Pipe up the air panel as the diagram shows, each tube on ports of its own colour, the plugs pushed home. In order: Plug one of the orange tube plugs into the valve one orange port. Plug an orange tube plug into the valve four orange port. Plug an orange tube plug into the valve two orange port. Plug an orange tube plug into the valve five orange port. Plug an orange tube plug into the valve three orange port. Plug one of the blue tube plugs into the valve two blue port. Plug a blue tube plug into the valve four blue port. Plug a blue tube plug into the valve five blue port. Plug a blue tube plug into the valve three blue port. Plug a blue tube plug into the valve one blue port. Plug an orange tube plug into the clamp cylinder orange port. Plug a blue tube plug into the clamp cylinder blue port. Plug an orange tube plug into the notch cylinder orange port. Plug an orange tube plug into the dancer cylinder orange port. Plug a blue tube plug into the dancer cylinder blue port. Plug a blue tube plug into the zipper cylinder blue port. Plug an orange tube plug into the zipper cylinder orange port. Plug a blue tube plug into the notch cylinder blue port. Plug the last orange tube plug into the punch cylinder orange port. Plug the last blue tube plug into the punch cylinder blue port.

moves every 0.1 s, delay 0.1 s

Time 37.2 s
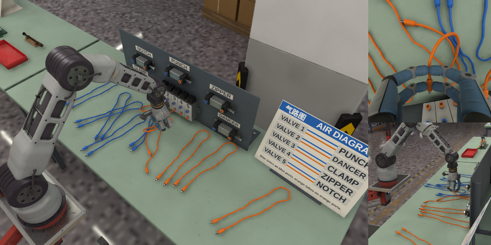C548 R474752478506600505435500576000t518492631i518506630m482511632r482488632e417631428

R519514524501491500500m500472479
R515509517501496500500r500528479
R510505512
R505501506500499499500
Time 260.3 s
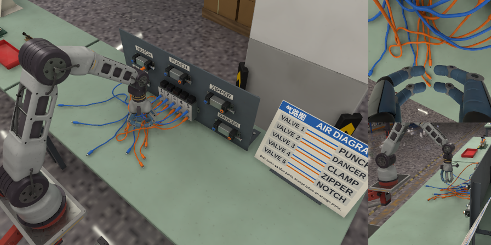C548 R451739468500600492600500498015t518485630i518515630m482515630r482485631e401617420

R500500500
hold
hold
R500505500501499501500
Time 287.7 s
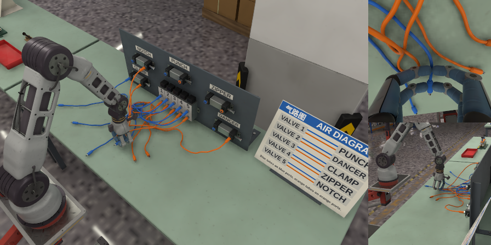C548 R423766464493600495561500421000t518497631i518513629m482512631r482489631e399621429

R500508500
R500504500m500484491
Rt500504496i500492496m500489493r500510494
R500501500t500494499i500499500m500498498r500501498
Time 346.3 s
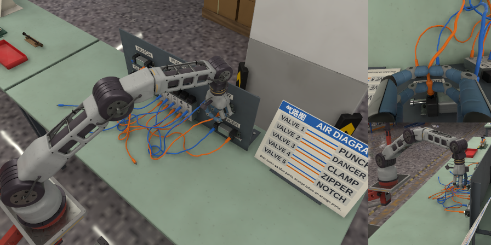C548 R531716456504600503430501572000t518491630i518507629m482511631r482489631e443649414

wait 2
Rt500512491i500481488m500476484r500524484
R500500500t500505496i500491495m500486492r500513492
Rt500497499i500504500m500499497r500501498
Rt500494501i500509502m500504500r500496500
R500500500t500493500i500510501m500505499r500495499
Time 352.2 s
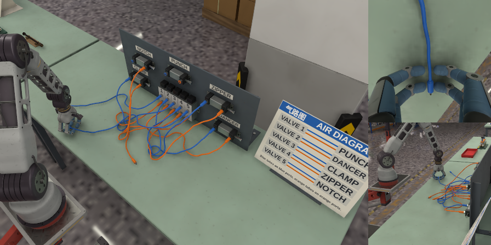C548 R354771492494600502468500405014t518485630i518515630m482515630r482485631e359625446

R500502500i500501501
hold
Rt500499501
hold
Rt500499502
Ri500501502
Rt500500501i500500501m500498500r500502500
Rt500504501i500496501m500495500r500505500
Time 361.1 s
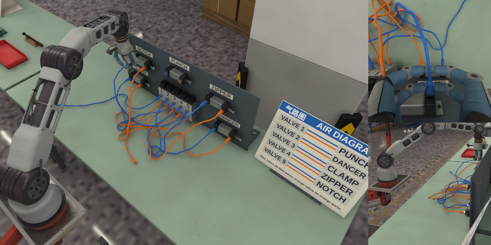C548 R427715548502600502425500567016t519484630i518516631m482516630r482484630e392645458

R489485487500506500500t500501500m500499500r500501500
R483482480500509500500i500499500
R479480471500513500500
R480482463500517500500
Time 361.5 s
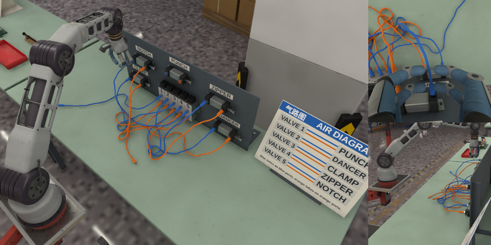C548 R420708539502600502435500576015t519485630i518515630m482515630r482485630e387633450

R488485454500521499500
R498491447500523499500
R508496440500525500500
R513498437500526500500
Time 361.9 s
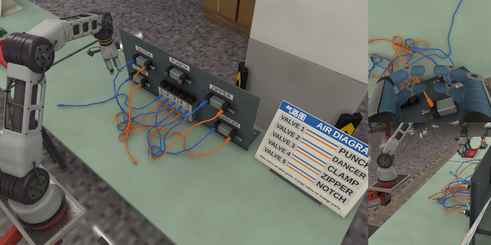C548 R417703520504600502460499592014t519485630i518515630m482515630r482485630e383620436

R516500436499527499500
R516500436499527499500
R516501436499526499500
R515504438499526499500
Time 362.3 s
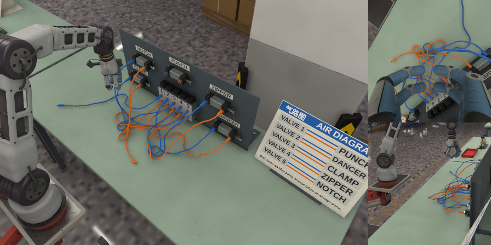C548 R424703492505600501500499600014t519485630i518515630m482515630r482485630e380608415

R514514442499526499500
R513524447499526499500
R512536453499526499500
R511545457498526499500
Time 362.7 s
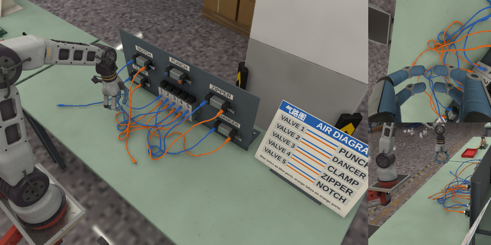C548 R430711467506600498539499592014t519485630i518515630m482515630r482485630e378603401

R510550460498526499500
R510548462499524498500
R508541467499520499500
R506531475499516499500
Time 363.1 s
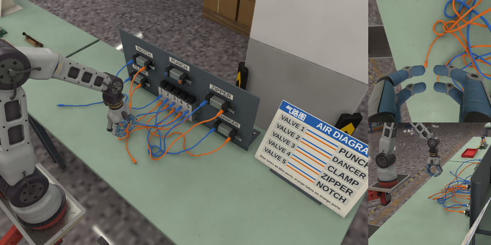C548 R434732449506600495570500571014t519485630i518515630m482515630r482485630e383604402

R504519485499510499500
R501509493500504499500
R500503498500501500500
hold
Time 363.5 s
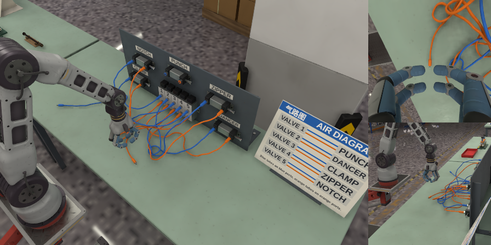C548 R435740444506600493579500562014t519485630i518515630m482515630r482485630e388606403

hold
R501503500
R501509500
R501524500500501500500
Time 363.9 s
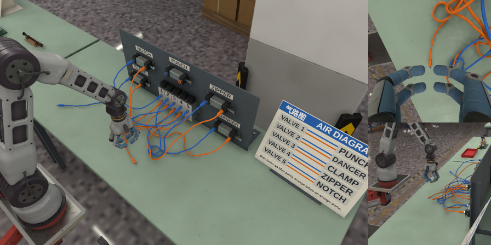C548 R435742444505600493578500562014t519485630i518515630m482515630r482485630e389607405

R502537500500502500500
R503546500500502500500
R502548500
R501542501500501499500
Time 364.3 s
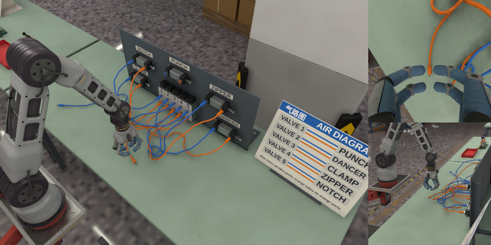C548 R436758444505600493580500560014t519485630i518515630m482515630r482485630e397612413

R500532500
R500521500
R500513500
R500506500
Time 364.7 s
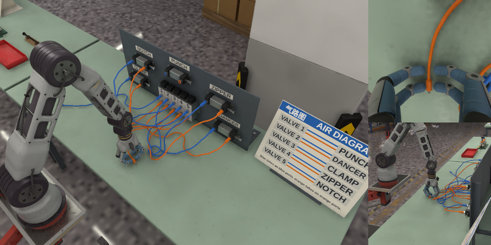C548 R436770444506600493580500560014t519485630i518515630m482515630r482485630e406621422

R500503500
Rt500499501i500501501
hold
R500502499500500500500
hold
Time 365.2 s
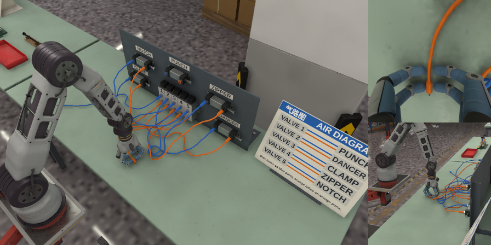C548 R436771444506600493580499560013t519485629i518514629m482515630r482485630e407621423

Rt499499502i500502502
hold
Rt500500502i500500502m500499501r500501501
Rt500503501i500496501m500496500r500504500
Rt500504498i500493497m500492496r500508496
R500502500t500510495i500484491m500483490r500517490
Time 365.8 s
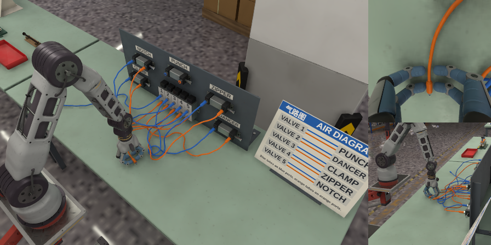C548 R436771444505600494580499560009t518488630i518513630m482513631r482487631e407621422

Rt500512493i500481488m500480486r500520486
Rt500509496i500486492m500483490r500517490
Rt500506498i500491496m500487494r500513494
Rt500507497i500488494m500485492r500516492
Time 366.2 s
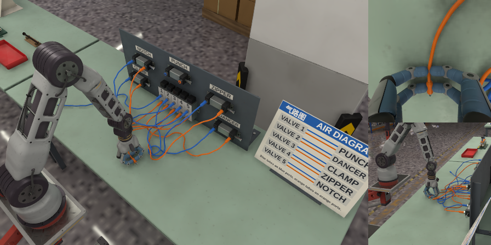C548 R436772444506600493580500560001t518491628i518508628m482511629r482489629e407622423

Rt500512493i500482488m500479486r500522486
Rt500513492i500481487m500477485r500523485
R500499500i500480487
R500495500
R500485500r500524484
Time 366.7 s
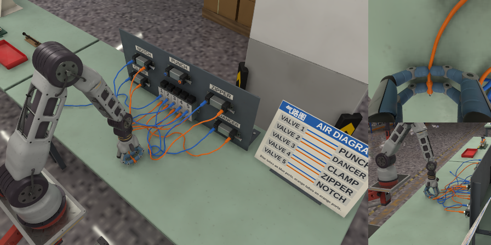C548 R436771444506600493580500560000t518492628i518508628m482511630r482489630e407621423

R500477500t501513491i500480486m500477484
R500479500
R500485500
R500492500
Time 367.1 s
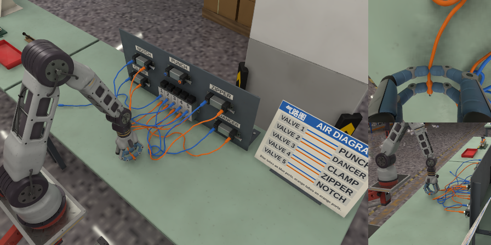C548 R436763444506600493580499560000t519492629i518508629m482511630r482489630e402616417

hold
Rt499513491
hold
hold
R500498500500499501500i500479486m500476484
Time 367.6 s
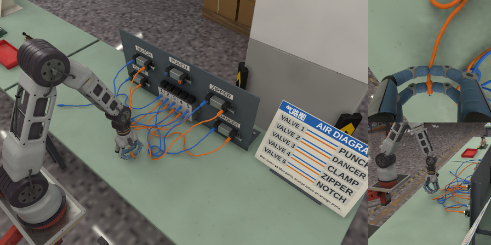C548 R436762444506600493580500560000t518493629i518508629m482511630r482489630e401616417

R501494501500497501500
R503484503500492500500r500525484
R505473505500486500500t500513491
R507460506500479500500i500479485r500525483
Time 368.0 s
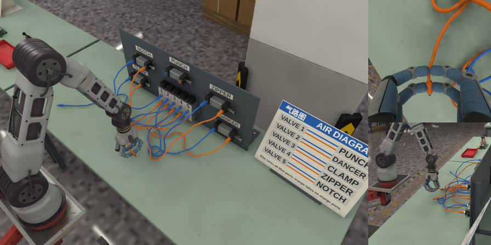C548 R437757445506600493575500567000t518493629i518508629m482510630r482489630e400614415

R508450508500474500500
R509444509500472500500r500525483
R510444510500471501500
R512446511500470501500
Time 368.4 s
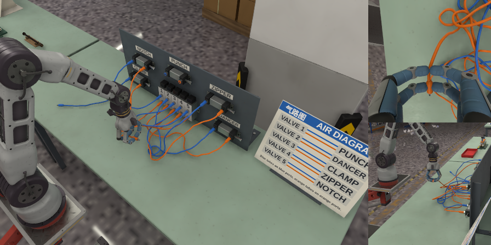C548 R441734448508600496544500590000t518493629i518508629m482511630r482489630e389607404

R515449514500468501500t500514490
R523457521500466501500
R530466529500464501500
R537474535500462501500i500478484m500475483r500526483
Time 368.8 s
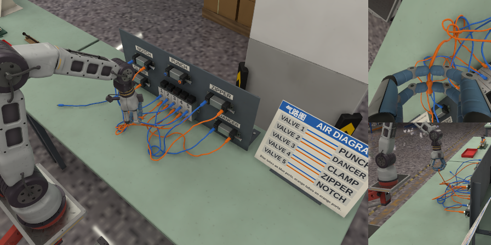C548 R449714456508600500496500600000t518493630i518508630m482511630r482489630e384604398

R541479538501462500500
R541486540501465500500
R539490539500469500500i500477483r500526482
R535496536500475500500
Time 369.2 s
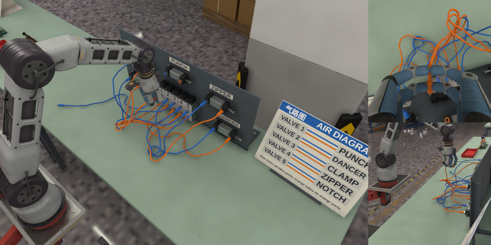C548 R469705474506600504440500580000t519493630i518508630m482511631r482489631e399612411

R530501532501482500500
R524506527501490499500
R519508522500495499500
R513506515m500474482
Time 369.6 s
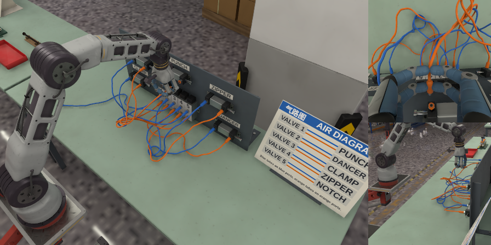C548 R480707486505600505426501568000t519493630i518508630m482511631r482489631e409622421

R509504509500499500500
R504501505
R502500503
Rt500515489
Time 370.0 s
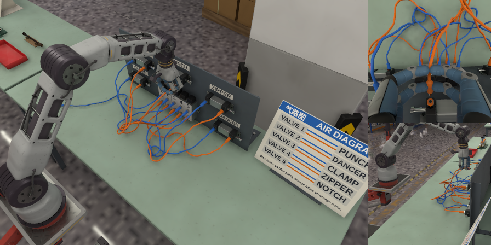C548 R482708489505600505426501567000t519493630i518508630m482511631r482489631e412624423

hold
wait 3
R501500501
R503500503
R506500505499499501500
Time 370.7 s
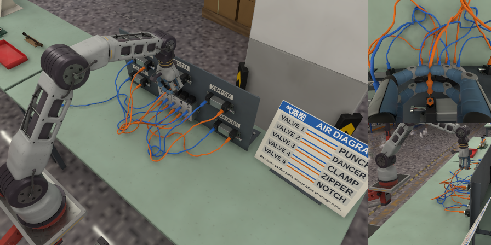C548 R483708490505600505426501567000t519493630i518508630m482511631r482489631e412624424

R507499507498499502500
R507499507
R506499507
R506500506
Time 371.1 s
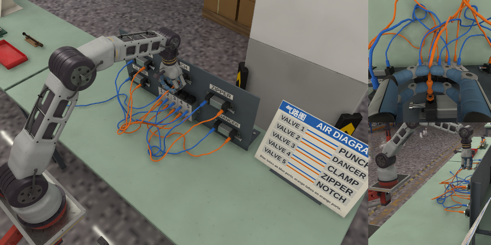C548 R486707492503600503425501566000t519493630i518508631m482511631r482489631e415628427

R505500506
R506500507
R506500508
R506500507
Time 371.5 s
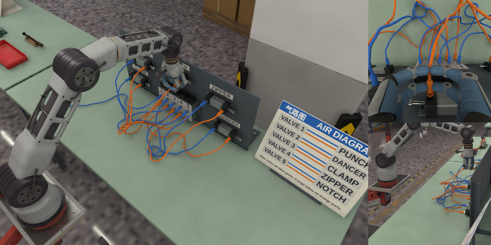C548 R488707495503600503425501566000t519493630i518508631m482511631r482489631e417632429

R504500505
R504500505
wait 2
R502500502
R500500500
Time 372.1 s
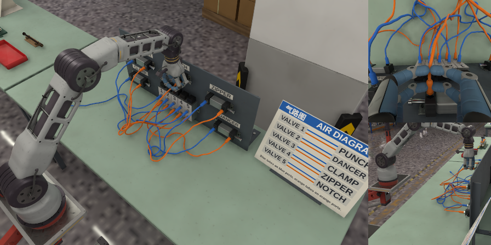C548 R488707495503600503425501566000t519493630i518508631m482511631r482489631e417632429

R499500499
R499500499
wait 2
Rt500513490i500479484m500477483r500524483
R500501500t500505495i500489492m500487491r500513491
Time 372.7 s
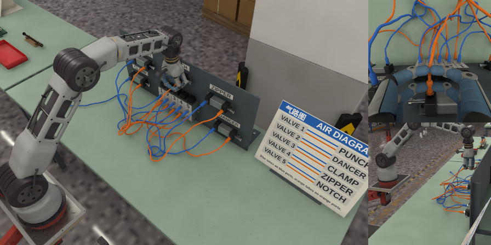C548 R487707494504600503425501566000t519493630i518508631m482511631r482489631e417631429

R500500500t500496499i500502498m500500497r500501497
Rt499492500i500507500m500504499r500496499
R500499500t499492501i500508500m500505500r500495500
R499498499
R498495497500499500500t500499501i500502501
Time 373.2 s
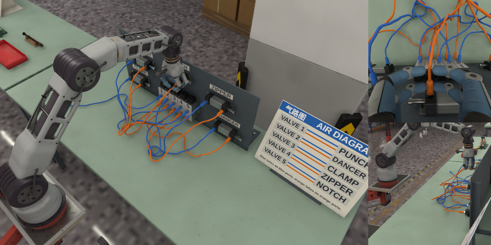C548 R487707494503600503425500566013t518485630i518514630m482515630r482485630e417631429

R495490494500498500500m500501500r500499500
R489485488500495500500m500499500r500501500
R482481481500491500500m500499500r500501500
R475480476500487500500
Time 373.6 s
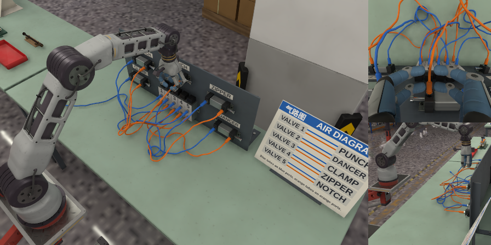C548 R483701489503600503420501560014t518485631i518515631m482515631r482485631e412625423

R467482477500484500500
R458486488500482500500
R450491501500480500500
R444496512500479500500
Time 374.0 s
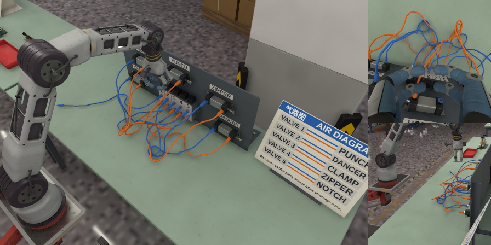C548 R465695484503600505407501537014t518485631i518515631m482515630r482485630e398613415

R440499519500479501500
R438500522500479501500
R438500522500478500500
R438499522501478500500
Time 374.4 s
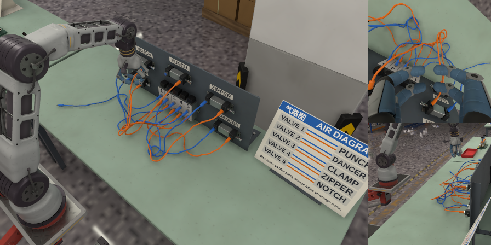C548 R441695492501600505400501509014t518485631i518515631m482515630r482485630e389610414

R438500523501479501500
R437500522501479501500
R438500522500478501500
R438499522500478501500
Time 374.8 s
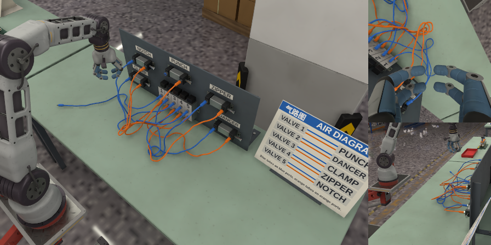C548 R414695502500600506403501476014t518485631i518515631m482515630r482485630e379608415

R438501523501478501500
R439504522501479501500
R442509521500479501500
R445519520500478501500
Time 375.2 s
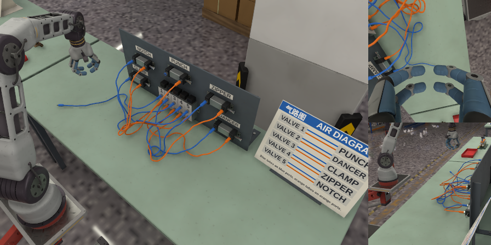C548 R387696513497600506416501446014t518485631i518515631m482515630r482485630e371608419

R449529518501478501500
R452538517501479501500
R454542517501479501500
R455545517501478501500
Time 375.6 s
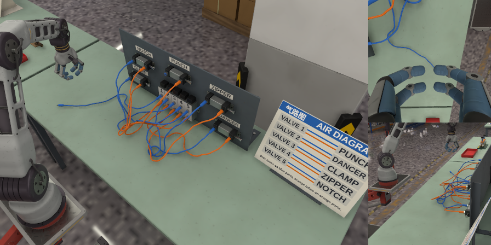C548 R362712522495600504442501419014t518485631i518515631m482515630r482485630e363614431

R455545516501478501500
R455544516500479501500
R457542515500480501500
R464536513501483501500
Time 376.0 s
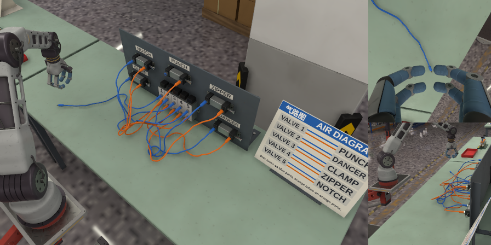C548 R342731529493600502471500404014t518485631i518515631m482515630r482485630e355624445

R472528510501487501500
R483517506501492501500
R492508503501496501500
hold
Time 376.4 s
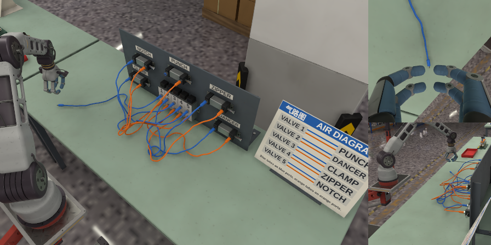C548 R334739532492600502484501401014t518485631i518515631m482515630r482485630e351629450

hold
hold
hold
R500504501
R500509501500499499500
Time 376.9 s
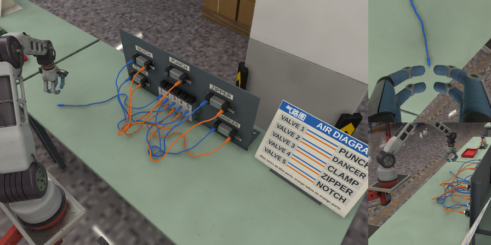C548 R334740532491600502485501401014t518485631i518515631m482515630r482485630e351629450

R499523502499496499500
R499537503500494499500
R499548504500494499500
R499548502500495499500
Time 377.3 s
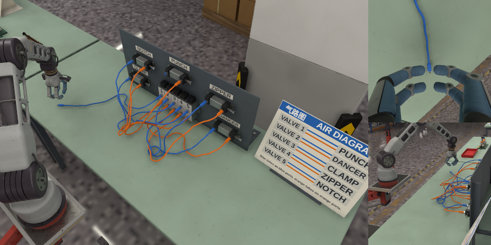C548 R334752533493600501491500400014t518485631i518515631m482515630r482485631e350634455

R499542501500497499500
R500532500
R500522500
R500514500
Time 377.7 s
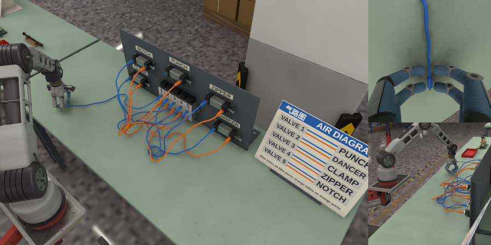C548 R334770534494600500495500400014t518485631i518515631m482515630r482485631e348645463

R500507500
R500503500
hold
Rt500499501
Ri500501501
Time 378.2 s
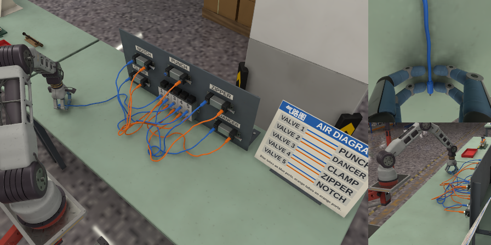C548 R334771534494600501495500400013t518485630i518515630m482515630r482485631e348646464

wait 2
Rt500502501i500497501m500497500r500503500
Rt500502499i500497499m500496498r500504498
Rt500508496i500487494m500487493r500513493
Rt500512493i500481488m500480487r500520487
R500500500t500512492i500481487m500479486r500521486
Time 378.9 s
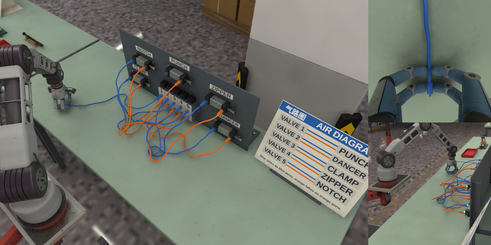C548 R334772534494600501495500400003t518490628i518509628m482512629r482488629e348646464

Rt500512493i500482488m500479486r500522486
R500499500
R500497500m500478487
R500490500t500512493i500481488m500478486r500523486
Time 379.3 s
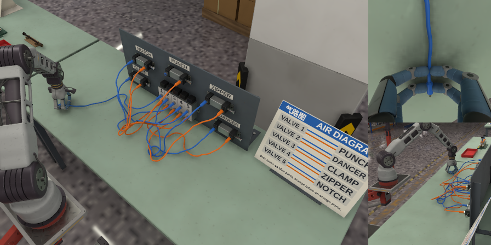C548 R334771534494600501495500400000t518492628i518508628m482511629r482489629e348646464

R500480500
R500476500t500512492m500477485
R500481500t500513492i500480487r500524485
R500489500i500480486
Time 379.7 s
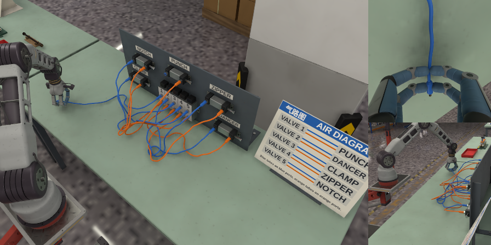C548 R334762534494600501495501400000t518492629i518508629m482511630r482489630e348641460

Rr500524484
Ri500479486m500476484r500525484
Rt500513491
hold
R500499500i500479485r500525483
R501497500500501500500
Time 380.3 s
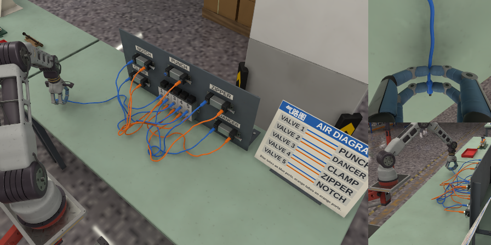C548 R334761534494600501495500400000t518492629i518508629m482511630r482489630e348641460

R504490499500503500500
R509480497500507500500
R515468495500512500500
R521459493499516500500
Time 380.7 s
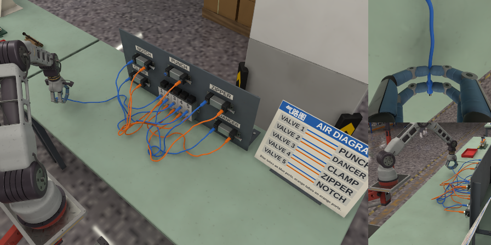C548 R336755533494600501487500401000t518492629i518508629m482511630r482489630e351635455

R524452491499518499500
R524448491500518499500
R525447491500519500500
R525448491499519500500
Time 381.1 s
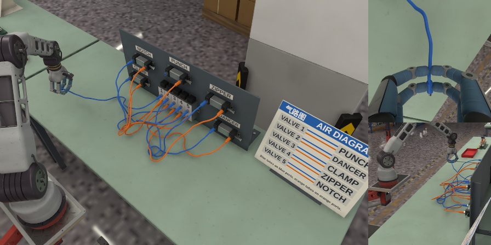C548 R345736530495600503464501407000t518492629i518508629m482511630r482489630e355626447

R525448492499519500500
R525448492499520500500
R528452490499520499500
R531458489500520499500
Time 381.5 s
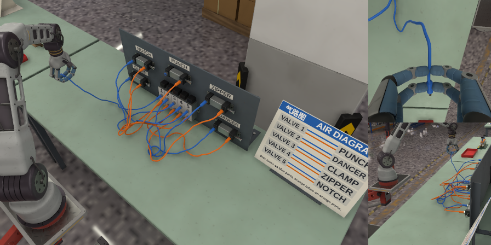C548 R356714526495600504438500422000t518492629i518508629m482511630r482489630e360617435

R538468487500521500500
R547479484499523500500
R554489481499524499500
R557495479499525499500
